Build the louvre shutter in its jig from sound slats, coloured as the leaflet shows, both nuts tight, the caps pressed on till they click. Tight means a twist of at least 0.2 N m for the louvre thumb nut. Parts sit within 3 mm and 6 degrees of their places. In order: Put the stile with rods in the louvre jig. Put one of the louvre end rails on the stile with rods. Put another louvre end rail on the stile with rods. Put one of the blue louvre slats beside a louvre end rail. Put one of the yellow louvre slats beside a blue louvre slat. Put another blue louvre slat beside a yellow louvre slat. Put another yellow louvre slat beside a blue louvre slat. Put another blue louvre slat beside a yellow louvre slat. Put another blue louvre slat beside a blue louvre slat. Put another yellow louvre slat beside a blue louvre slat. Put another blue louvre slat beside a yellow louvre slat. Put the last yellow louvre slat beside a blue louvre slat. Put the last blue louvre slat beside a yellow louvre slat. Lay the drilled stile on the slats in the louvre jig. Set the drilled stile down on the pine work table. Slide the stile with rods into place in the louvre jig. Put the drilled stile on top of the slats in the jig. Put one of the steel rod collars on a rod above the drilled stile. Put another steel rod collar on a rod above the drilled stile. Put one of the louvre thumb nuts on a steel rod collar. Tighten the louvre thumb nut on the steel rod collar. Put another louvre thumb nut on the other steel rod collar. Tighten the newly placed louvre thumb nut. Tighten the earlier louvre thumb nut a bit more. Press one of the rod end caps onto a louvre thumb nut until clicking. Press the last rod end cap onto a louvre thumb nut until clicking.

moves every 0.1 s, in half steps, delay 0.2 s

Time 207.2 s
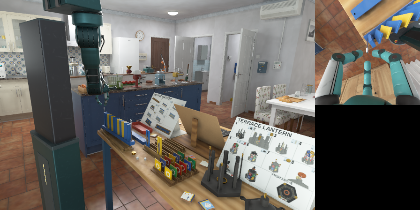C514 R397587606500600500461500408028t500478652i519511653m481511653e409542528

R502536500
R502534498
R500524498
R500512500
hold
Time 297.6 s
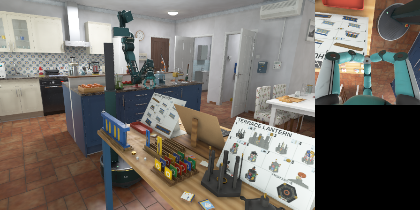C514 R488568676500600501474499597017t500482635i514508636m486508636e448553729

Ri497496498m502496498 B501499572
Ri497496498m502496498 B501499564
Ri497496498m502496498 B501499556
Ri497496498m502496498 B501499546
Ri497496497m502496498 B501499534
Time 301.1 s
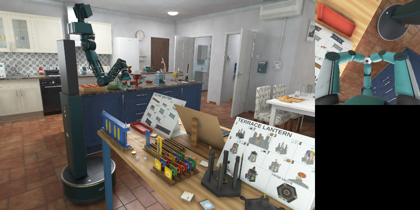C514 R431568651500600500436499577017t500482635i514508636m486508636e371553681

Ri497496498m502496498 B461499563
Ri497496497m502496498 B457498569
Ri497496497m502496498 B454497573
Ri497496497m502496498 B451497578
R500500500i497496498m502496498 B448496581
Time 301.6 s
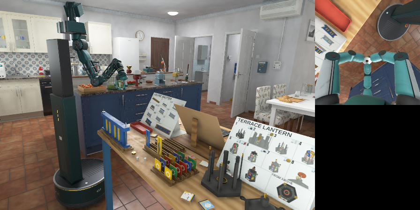C514 R421568657499600500422499563017t500482635i514508636m486508636e356553674

Ri497496498m502496498 B445495585
Ri497496498m502496498 B443495588
Ri497496498m502496498 B442494587
Ri497496497m502496498 B440494589
Ri497496497m502496498 B439494589
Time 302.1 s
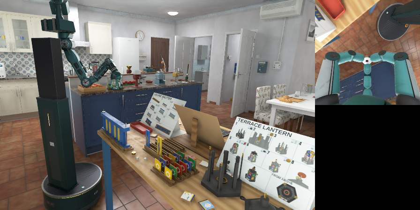C514 R406568664499600500408500538017t500482635i514508636m486508636e339553661

Ri497496497m502496498 B439494588
Ri497496498m502496498 B439494588
Ri497496498m502496498 B439494586
Ri497496498m502496498 B440494584
Ri497496497m502496498 B441494582
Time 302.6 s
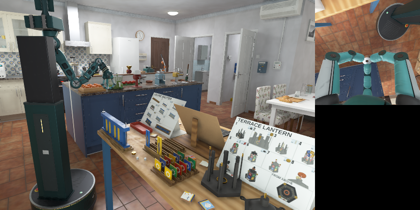C514 R387568665500600500400500506017t500482635i514508636m486508636e324553641

Ri497496497m502496498 B442494580
Ri497496497m502496498 B445495576
Rt500503499i497496498m502496498 B447495573
Ri497496498m502496498 B450496569
Ri497496498m502496498 B453496565
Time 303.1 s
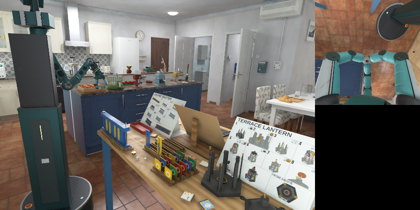C514 R370568660500600500403500476017t500482635i514508636m486508636e318553618

Ri497496497m502496498 B456496561
Rt500503498i497496497m502496498 B459496557
R502500500i497496497m502496498 B463497550
R502500500i497496498m502496498 B468497542
Ri497496498m502496498 B472498535
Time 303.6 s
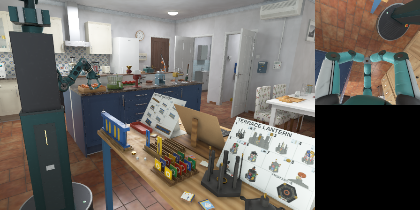C514 R359568653500600500412499453017t500482636i514508636m486508636e317553601

Ri497496498m502496498 B476498528
Ri497496497m502496498 B481499521
Ri497496497m502496498 B486499516
R500500500i497496497m502496498 B491499510
Ri497496498m502496498 B496499505
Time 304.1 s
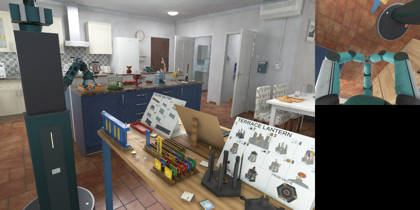C514 R354568647500600500418499443017t500482636i514508636m486508636e319553591

Ri497496498m502496498 B496499502
Ri497496498m502496498 B489499502
Ri497496497m502496498 B477499501
R505498495i497496497m502496498 B466499496
Ri497496497m502496498 B456500492
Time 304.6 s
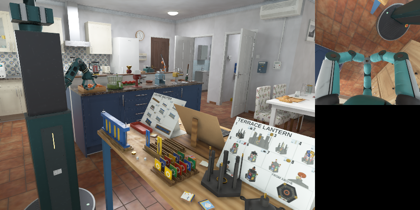C514 R354569646500600499420499441017t500482636i514508636m486508636e322554587

Ri497496498m502496498 B448500490
Ri497496498m502496498 B441501490
Ri497496498m502496498 B436501491
Ri497496497m502496498 B432501492
Ri497496497m502496498 B431502493
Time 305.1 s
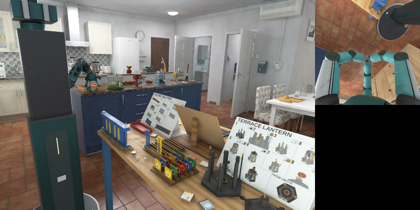C514 R371568625500600500420499440017t500482636i514508636m486508636e340553566

Ri497496497m502496498 B431502494
Ri497496498m502496498 B433502496
Ri497496498m502496498 B438502498
Ri497496498m502496498 B444502498
Ri497496497m502496498 B451502500
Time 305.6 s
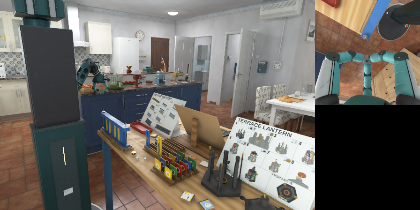C514 R396568597499600500419499441017t500482636i514508636m486508636e364553539

Ri497496497m502496498 B460502502
Ri497496497m502496498 B470501503
Ri497496498m502496498 B481501504
Ri497496498m502496498
Ri497496498m502496498
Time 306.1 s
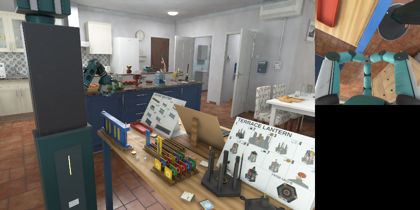C514 R411568581499600500419499441017t500482636i514508636m486508636e376553525

Ri497496497m502496498
Ri497496497m502496498
Ri497496497m502496498
Ri497496498m502496498
Ri497496498m502496498
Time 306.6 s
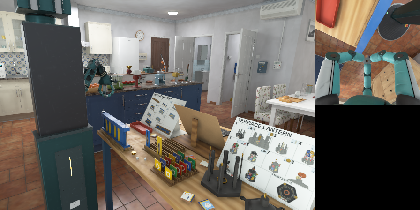C514 R410569581500600499419499441017t500482636i514508636m486508636e376553524

Ri497496498m502496498
Ri497496497m502496498
Ri497496497m502496498
Ri497496497m502496498
R505502493500502500500i497496498m502496498 B500500500
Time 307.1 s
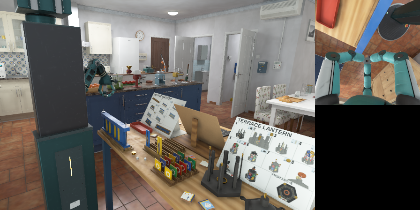C514 R410568581500600500419499441017t500482636i514508636m486508636e376553524

R512504485500504500500i497496498m502496498
R521510472500510500500i497496498m502496498
R533518458500514500500i497496498m502496498
R543524447502518500500i497496497m502496498
R547526441502520500500i497496497m502496498
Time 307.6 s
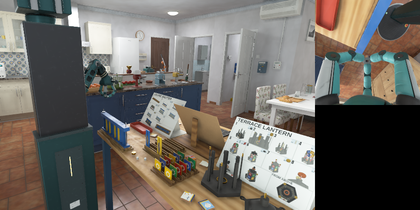C514 R413570577499600500416499445017t500482636i514508636m486508636e377555521

R550524439500520500500i497496497m502496498
R549524441500520500500i497496498m502496498
R547526441500520500500i497496498m502496498
R545526441500520500500i497496498m502496498
R545526441500520498500i497496497m502496498
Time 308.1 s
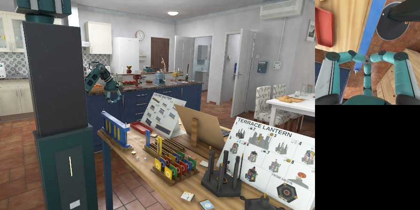C514 R426577561499600501408499461017t500482636i514508636m486508636e377557511

R547524441500522498500i497496497m502496498
R548524439498522500500i497496497m502496498
R547524441498520500500i497496498m502496498
R547526441500520500500i497496498m502496498
R547526441500520500500i497496498m502496498
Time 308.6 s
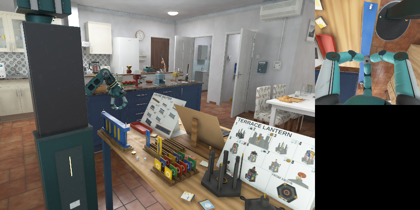C514 R438583546498600501402499479017t500482636i514508636m486508636e378559505

R547524441500520498500i497496498m502496498
R547524443500520498500i497496497m502496498
R538522450500516500500i497496497m502496498
R528514465500512500500i497496497m502496498
R517506480i497496498m502496498
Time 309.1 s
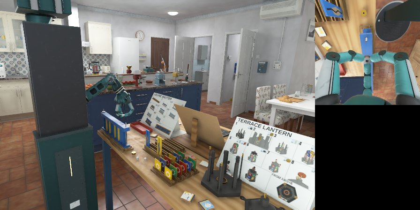C514 R451590530498600502400498497017t500482636i514508636m486508636e380558501

R507502493498502498500i497496498m502496498
Ri497496498m502496498
Ri497496497m502496498
R498500500i497496497m502496498
R500506500i497496497m502496498
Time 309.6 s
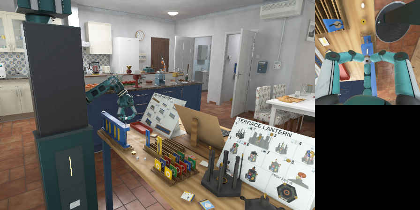C514 R454592527499600502400499501017t500482636i514508636m486508636e381558501

R500514500i497496498m502496498
R498522502i497496498m502496498
R498528502i497496498m502496498
R498526500i497496498m502496498
R500518500i497496497m502496498
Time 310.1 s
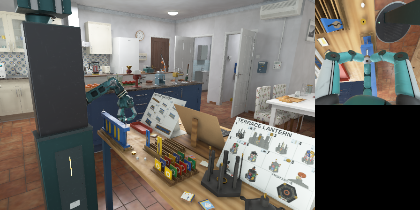C514 R454595527499600502400499501017t500482636i514508636m486508636e379559500

R500510500i497496497m502496498
Ri497496497m502496498
Ri497496498m502496498
Ri497496498m502496498
Ri497496498m502496498
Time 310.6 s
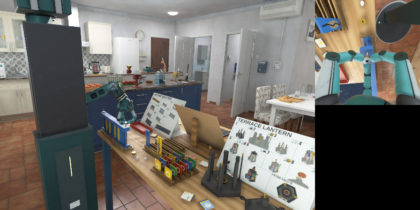C514 R454599527499600502400499501017t500482636i514508636m486508636e379559500

R500506498i497496498m502496498
R500516498i497496497m502496498
R500526500i497496497m502496498
R500528500i497496497m502496498
R498524500i497496498m502496498
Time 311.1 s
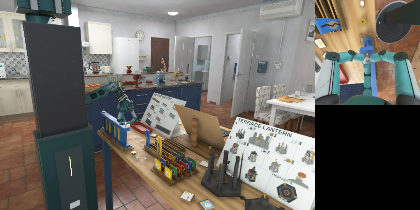C514 R454601527499600502400499501017t500482636i514508636m486508636e378559500

Ri497496498m502496498
Ri497496498m502496498
Ri497496498m502496498
Ri497496497m502496498
Rt500502499i499498499m501498499
R500500500500502500500t500499500i499500500m501500500
